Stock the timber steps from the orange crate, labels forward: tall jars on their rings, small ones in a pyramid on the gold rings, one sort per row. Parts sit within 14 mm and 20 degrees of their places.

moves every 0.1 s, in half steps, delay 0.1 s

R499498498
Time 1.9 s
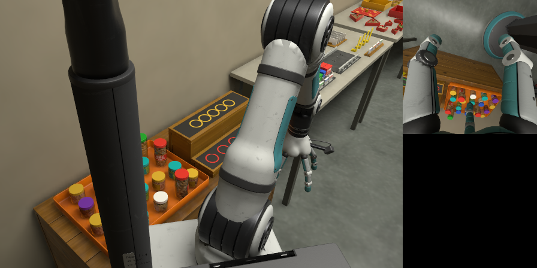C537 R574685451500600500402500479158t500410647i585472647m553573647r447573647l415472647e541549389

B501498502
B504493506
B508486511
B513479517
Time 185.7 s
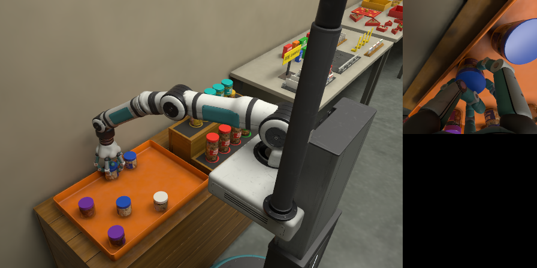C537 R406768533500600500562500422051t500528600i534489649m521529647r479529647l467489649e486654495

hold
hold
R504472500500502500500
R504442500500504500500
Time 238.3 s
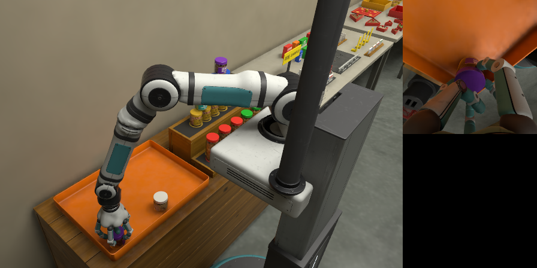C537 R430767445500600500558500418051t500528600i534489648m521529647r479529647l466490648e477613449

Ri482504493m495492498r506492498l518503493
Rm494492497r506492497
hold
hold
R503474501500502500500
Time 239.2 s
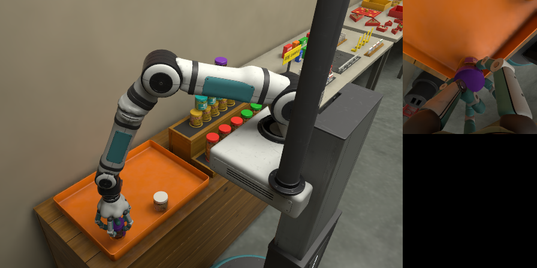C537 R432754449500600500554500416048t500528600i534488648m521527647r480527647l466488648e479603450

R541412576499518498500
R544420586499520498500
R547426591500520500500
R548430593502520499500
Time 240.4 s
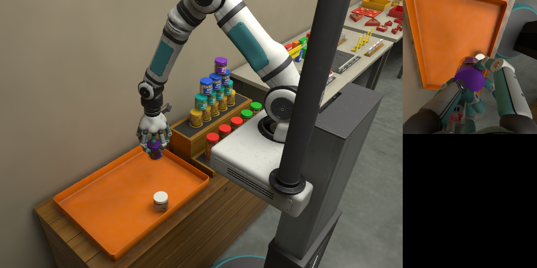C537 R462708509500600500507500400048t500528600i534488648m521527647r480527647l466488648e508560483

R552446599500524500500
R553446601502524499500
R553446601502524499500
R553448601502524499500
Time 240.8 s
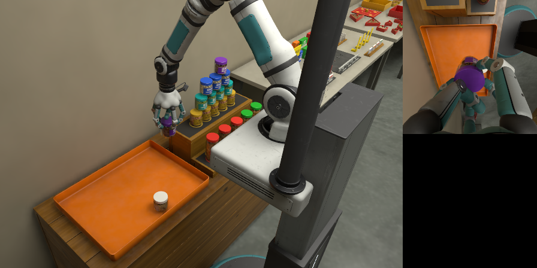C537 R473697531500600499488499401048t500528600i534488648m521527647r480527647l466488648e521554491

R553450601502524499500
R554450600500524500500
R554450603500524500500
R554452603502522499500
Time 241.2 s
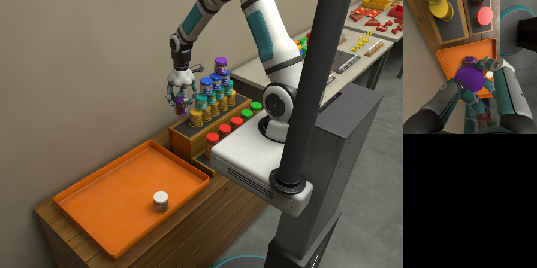C537 R485686554499600499470499405048t500528600i534488648m521527647r480527647l466488648e530552497

R553454601502522499500
R554454600500522500500
R555454602499522498500
R554456603502522499500
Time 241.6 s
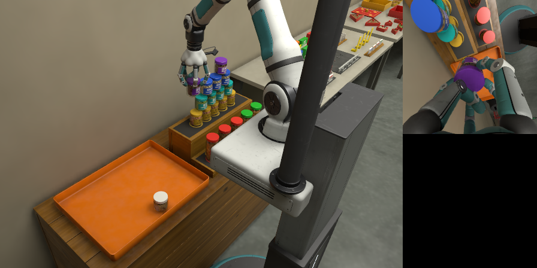C537 R497676577499600499454499411048t500528600i534488648m521527647r480527647l466488648e537553504

R553458601502520499500
R553460598502518499500
R551464595502518499500
R543474579500516500500
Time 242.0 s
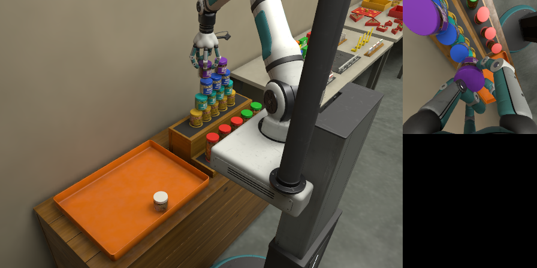C537 R508667599500600499441499419048t500528600i534488648m521527647r480527647l466488648e542559513

R532486560500510500500
R520506535502508499500
R508522514502506499500
R501532502503504501500
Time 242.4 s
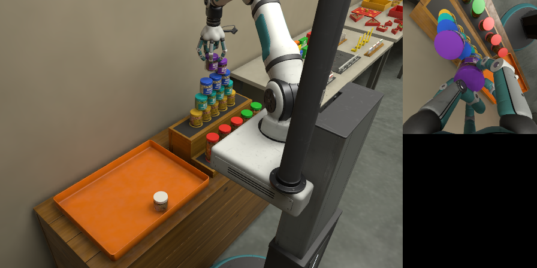C537 R514666611500600499434499425048t500528600i534488648m521527647r480527647l466488648e544566521

R501532497503504501500
R502520495500504500500
hold
hold
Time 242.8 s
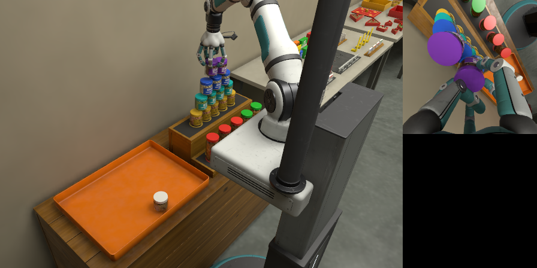C537 R514672612500600499432500427048t500528600i534488648m521527647r480527647l466488648e543568523

hold
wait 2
R500498496
hold
hold
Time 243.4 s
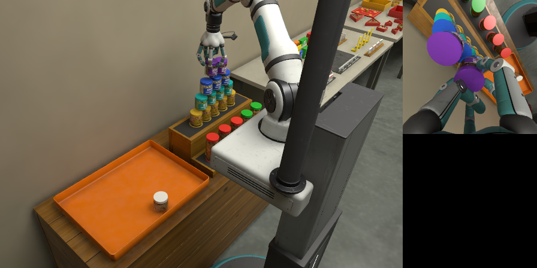C537 R514672611500600499432500427048t500528600i534488648m521527647r480527647l466488648e543568523

R501496497
hold
R501498497
R504508500
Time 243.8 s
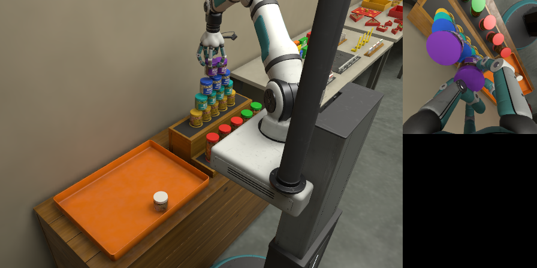C537 R514672611500600499432500427048t500528600i534488648m521527647r480527647l466488648e543568523

R506518503
R505518502
R502510499
R501504497503500501500
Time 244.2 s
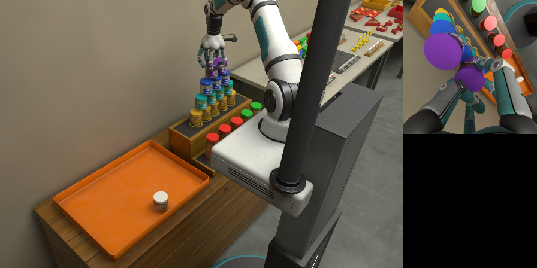C537 R515676612500600499432499427048t500528600i534488648m521527647r480527647l466488648e543570524

hold
hold
hold
Ri511496500m507509500r493509500l489496500
Rm506508499r494508499
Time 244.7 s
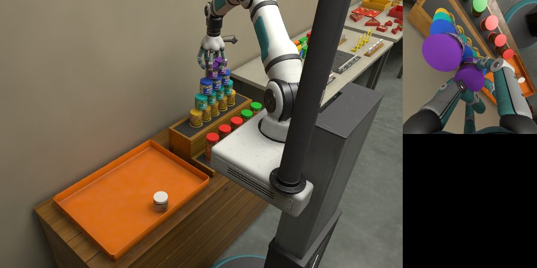C537 R515677612500600500432500427048t500528600i534488648m521527647r480527647l466488648e543570524

Ri510497499l490497499
Ri508498499m505507499r495507499l492498499
Ri502501499m502503500r498503500l498501499
Ri499501499m500501500r500501500l501501499
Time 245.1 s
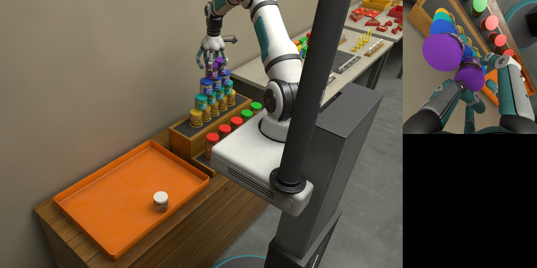C537 R515677612500600500432500427061t500528600i544484648m527535646r474535646l456485648e543570524

hold
hold
Ri499501500m499500501l501501500
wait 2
R501472497500502500500
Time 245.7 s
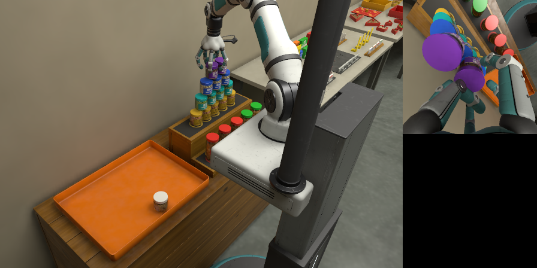C537 R515677612500600500432500427063t500528600i543486647m527537647r474536646l457486647e543570524

R501446493500508500500
R494438478500514500500
R484450456500522500500
R471476424500532500500
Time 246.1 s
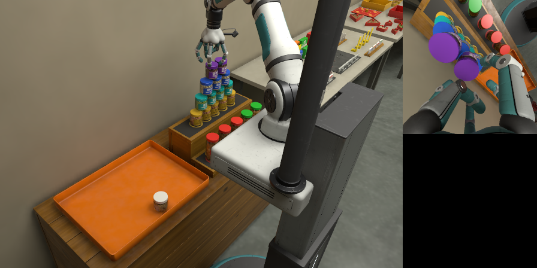C537 R514667609500600500426500432063t500528600i543486647m527537647r474536646l457486647e544565520

R463504397500538500500
R457524387498542501500
R456538385498546501500
R458550388497550499500
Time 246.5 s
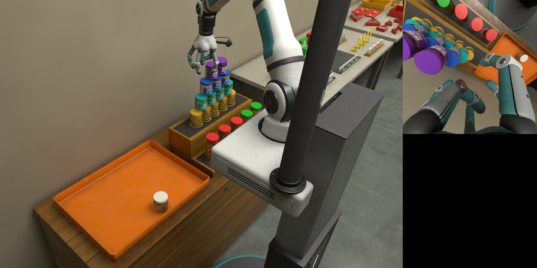C537 R505669587500600501409500458063t500528600i543486647m526537647r474536646l457486647e542554508

R459556390498552501500
R460560392500552500500
R462560393500554500500
R463564397498556501500
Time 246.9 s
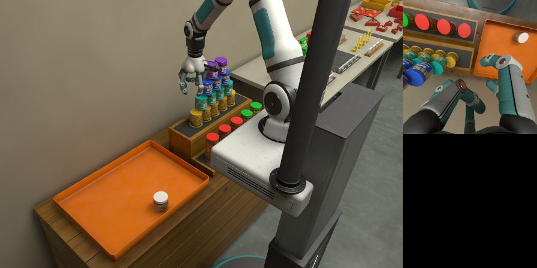C537 R495682563501600501400501496063t500528600i543486647m526537647r474536646l457486647e537550500

R464568399498556501500
R464572399498554501500
R462572400499554503500
R463572402499556503500
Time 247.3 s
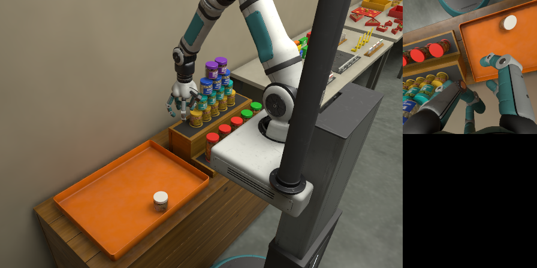C537 R487698540501600500407500537063t500528600i543486647m526537647r474536646l457486647e529552496

R466576404498556501500
R467578406498554501500
R466580407501554502500
R467584409501552502500
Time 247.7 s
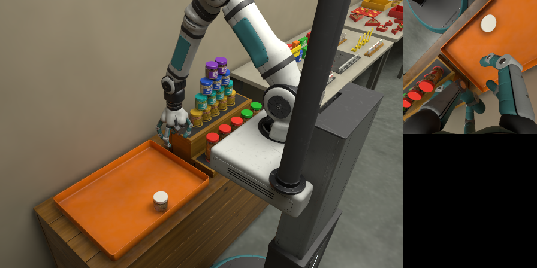C537 R478715519500600500431500572063t500528600i543486647m526537647r474536646l457486647e516559494

R469586412498550501500
R470590418498548501500
R471594424499546503500
R477594435499542503500
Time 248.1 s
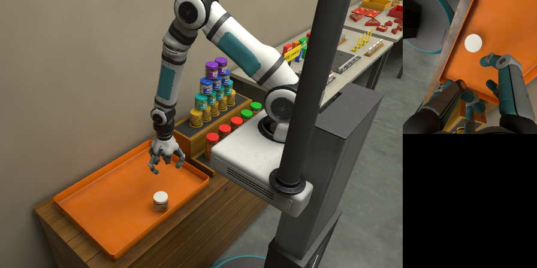C537 R471735499501600500462500593063t500528600i543486647m526537647r474536646l457486647e499573488

R483588450499536503500
R491568468499526503500
R497546486501516502500
R501522497
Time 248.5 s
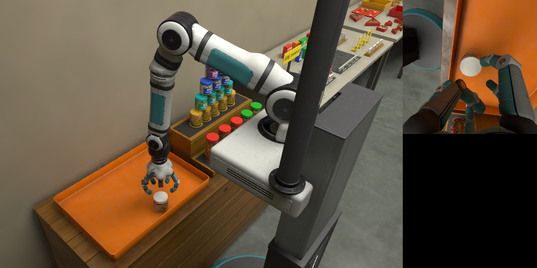C537 R467753490500600500485500599063t500528600i543486647m526537647r474536646l457486647e487589483

R503504501498502501500
hold
hold
hold
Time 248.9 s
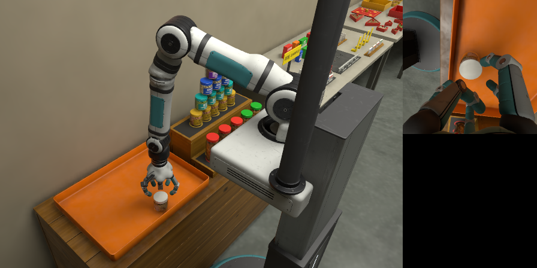C537 R467755490500600500488500599063t500528600i543486647m526537647r474536646l457486647e486592483

hold
hold
hold
R504498502
hold
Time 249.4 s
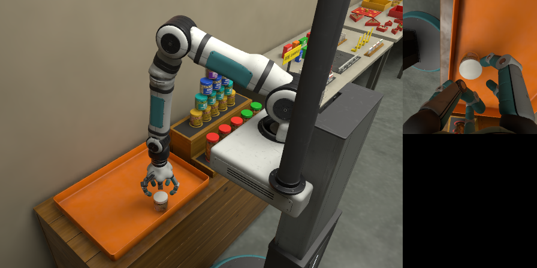C537 R467755490500600500487500599063t500528600i543486647m526537647r474536646l457486647e486592483

hold
hold
hold
R501526502
R501552502
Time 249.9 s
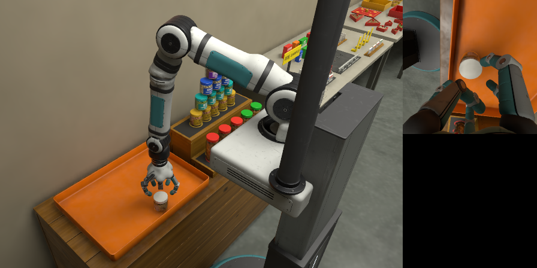C537 R467755490500600500487500599063t500528600i543486647m526537647r474536646l457486647e486592484

R501554502
R501542502
R503526501
R503514501
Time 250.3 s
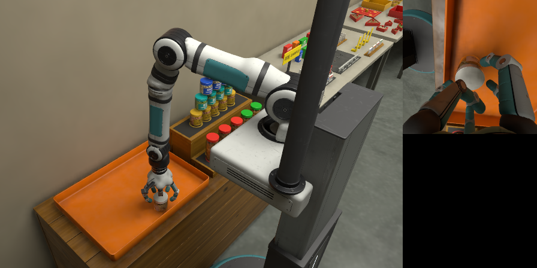C537 R467766490500600500487500599063t500528600i543486647m526537647r474536646l457486647e483603485

hold
hold
hold
hold
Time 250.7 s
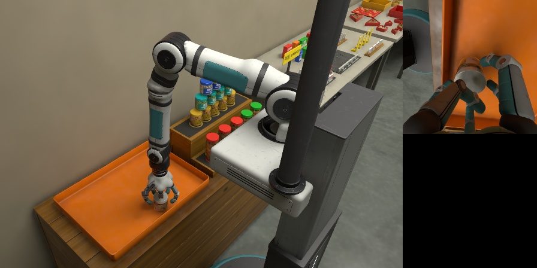C537 R467768490500600500487500599063t500528600i543486647m526537647r474536646l457486647e483605485

Ri490503500m494491500r506492500l511503500
hold
Ri489504500l511503500
Ri490504499l507503499
Ri489504499m498498499l510503499
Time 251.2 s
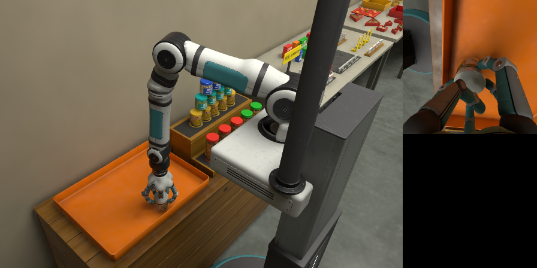C537 R467768490500600500487500599051t500528600i535488647m522529647r479530646l465489647e483605485

Ri488504498m497497498r502497500l512504498
Ri487504497m496495497r503496500l513504497
Ri484504495m496494497r504494500l516504495
Ri482504494m496492497r505493499l518504494
Ri482504493m495491496r506492497l518504493
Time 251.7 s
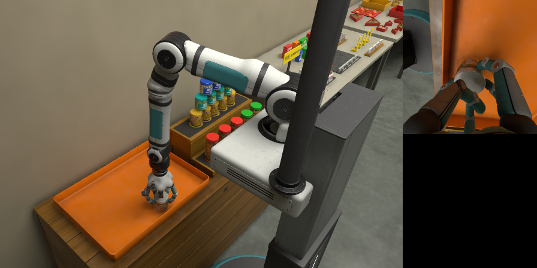C537 R467768490500600500487500599050t500528600i534489649m521529647r479529648l466489648e483604485

R502500499
hold
R502496499
R503476501500498500500
R504448502500492500500
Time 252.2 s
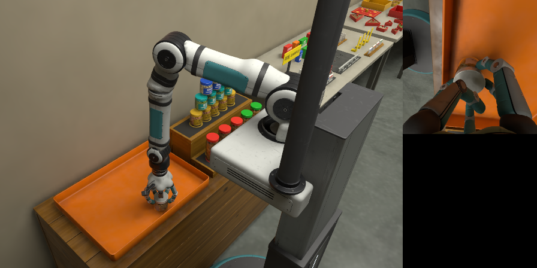C537 R467768490500600500487500599048t500528600i534488648m521527646r479528647l466488648e483604485

R507414512501482502500
R511392524501472502500
R518386536500466500500
R523388549501464497500
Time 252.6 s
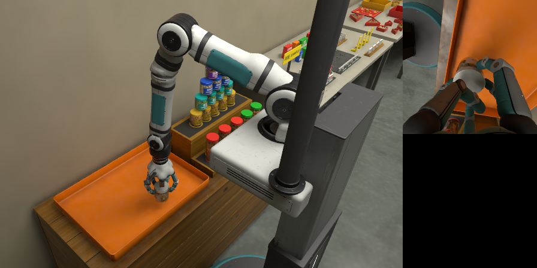C537 R468751493499600500474499597048t500528600i534488648m521527646r479527647l467488648e489588485

R527394560501462497500
R531398567500460500500
R531404572500458500500
R533408575500456500500
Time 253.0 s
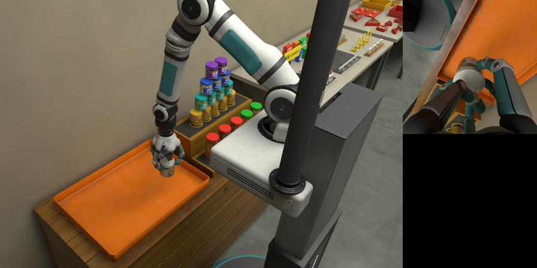C537 R473727506499600500447499585048t500528600i534488648m521527646r479527647l467488648e503568490

R535410579499456498500
R536412583501456497500
R537414585502454499500
R538418587502452499500
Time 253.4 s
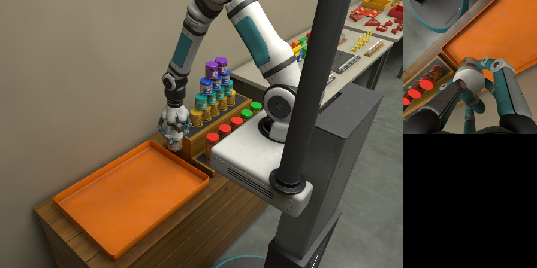C537 R481707523499600500422500563048t500528600i534488648m521527646r479527647l467488648e520555492

R539420589502454499500
R539422589500454500500
R540424590500452500500
R540426592502452499500
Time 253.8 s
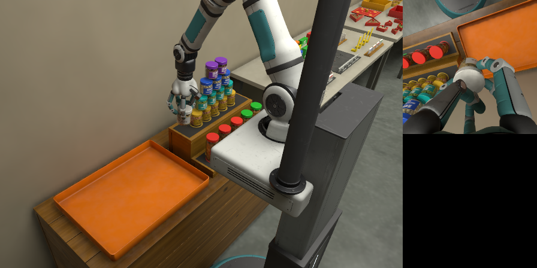C537 R489689542499600500405499531048t500528600i534488648m521527646r479527647l467488648e533549493

R540426592502454499500
R540428592501454497500
R541430594502454499500
R542432595500454500500
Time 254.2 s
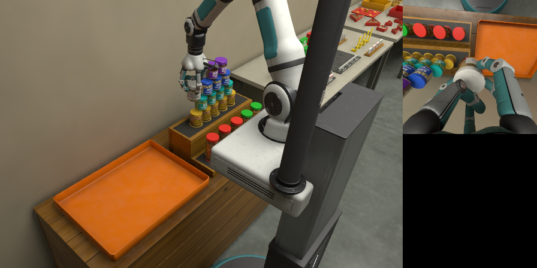C537 R497673563499600500400499496048t500528600i534488648m521527646r479527647l467488648e540547496

R542436595500456500500
R542438595502456499500
R543438597502456499500
R543442600502458499500
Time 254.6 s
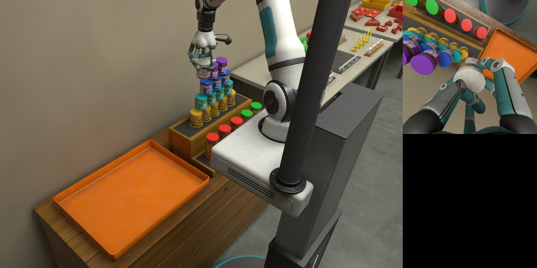C537 R507659585499600499407499462048t500528600i534488648m521527646r479527647l467488648e544550502

R544448602502462499500
R543454597500464500500
R539468586500468500500
R531486572503474501500
